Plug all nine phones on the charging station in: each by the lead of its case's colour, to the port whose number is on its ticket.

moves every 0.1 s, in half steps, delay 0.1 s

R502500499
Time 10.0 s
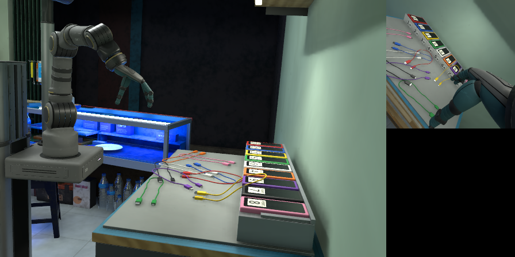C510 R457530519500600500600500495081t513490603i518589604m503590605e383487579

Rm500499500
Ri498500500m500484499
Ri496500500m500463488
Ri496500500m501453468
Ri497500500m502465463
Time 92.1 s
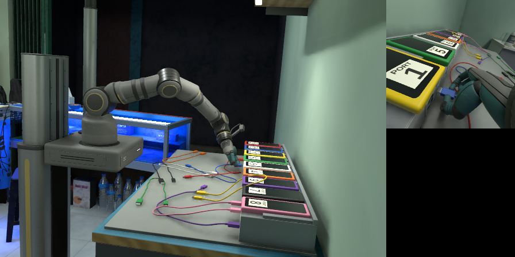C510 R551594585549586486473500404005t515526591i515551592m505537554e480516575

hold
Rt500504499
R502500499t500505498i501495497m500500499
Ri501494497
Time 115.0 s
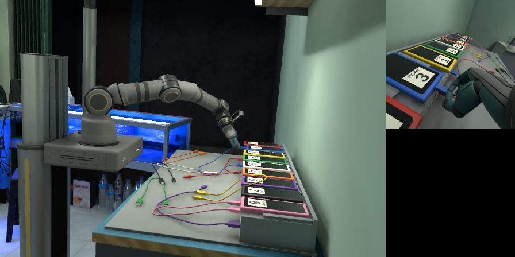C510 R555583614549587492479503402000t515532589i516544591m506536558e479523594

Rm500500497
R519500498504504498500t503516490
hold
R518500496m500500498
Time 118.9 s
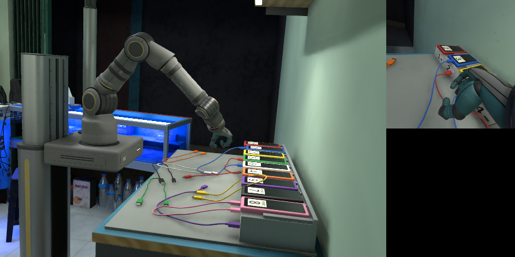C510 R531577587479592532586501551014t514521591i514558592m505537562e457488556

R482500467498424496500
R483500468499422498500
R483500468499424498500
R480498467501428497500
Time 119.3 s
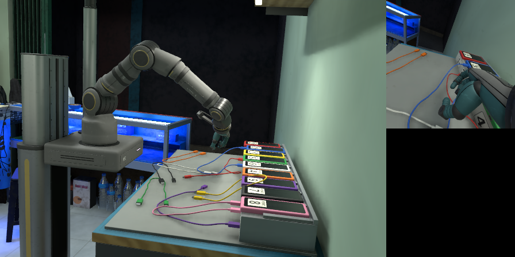C510 R527577581469593519553501585014t514521591i514558592m505537562e463496553

R478498464501436497500
R476500458501454497500
R474500455499472498500
R479500466
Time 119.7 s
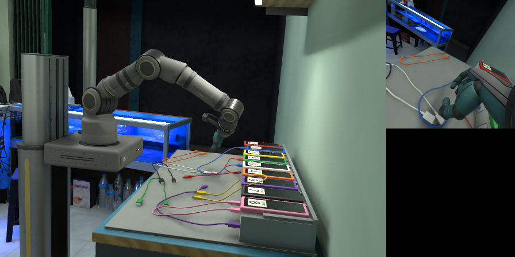C510 R523577574466594508520499598014t514521591i514558592m505537562e466501551

R490498483
hold
hold
hold
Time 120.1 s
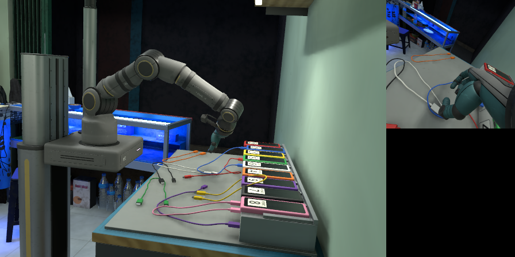C510 R522577571466594506517500598014t514521591i514558592m505537562e466500550

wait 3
R500500500
hold
hold
B500497500
B500487500
B500473500
B501459500
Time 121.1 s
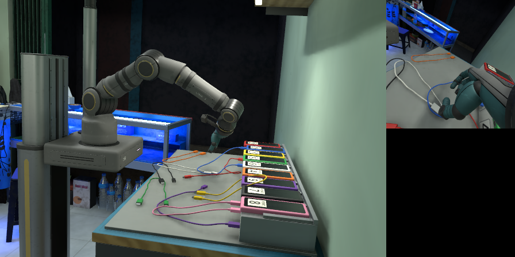C510 R521577567466594506517500599014t514521591i514558592m505537562e465500545

B501448499
B501441499
B501437499
B502436500
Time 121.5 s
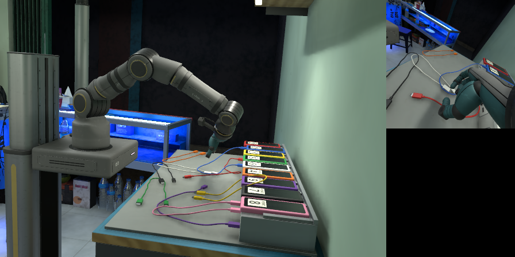C510 R518577546466594506518500598014t514521591i514558592m505537562e461500522

B501439500
B501447500
B501457499
B501469499
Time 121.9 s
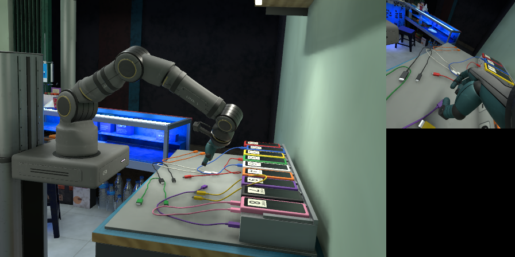C510 R514577522466594506518500598014t514521591i514558592m505537562e458500500

B500483500
hold
hold
hold
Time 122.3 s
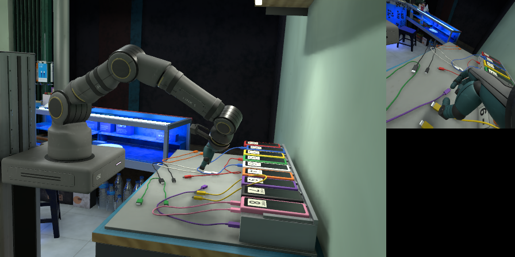C510 R513577516466594506518500598014t514521591i514558592m505537562e457500496

hold
R501502497
R510516497
R521532497
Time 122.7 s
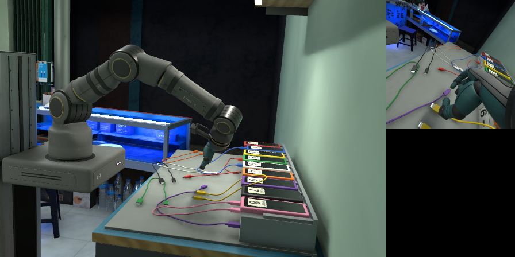C510 R513577516466594506518500598014t514521591i514558592m505537562e457501496

R532550493
R537558493
R534556492
R528544493
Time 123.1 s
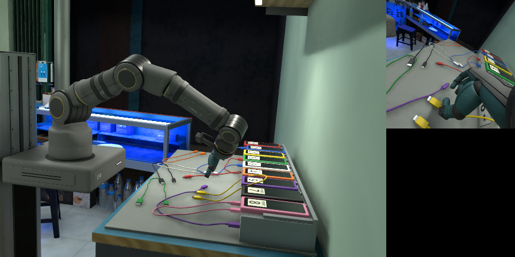C510 R518586515466594506518500598014t514521591i514558592m505537562e463511496

R518526496
R508512498
hold
hold
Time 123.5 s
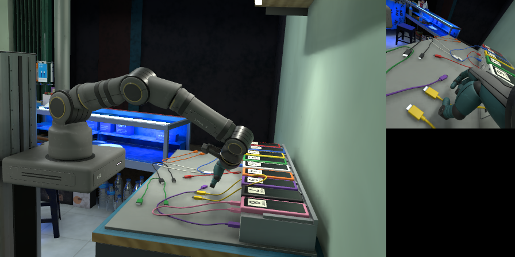C510 R521591514466594506518500598014t514521591i514558592m505537562e465516496

hold
R481516502500492500500
R463534507500486500500
R460546508500484500500
R472542507
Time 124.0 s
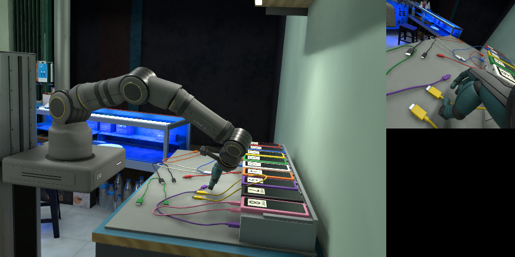C510 R518595515466594504512500599014t514521591i514558592m505537562e465515495

R488528503
R496514500
hold
hold
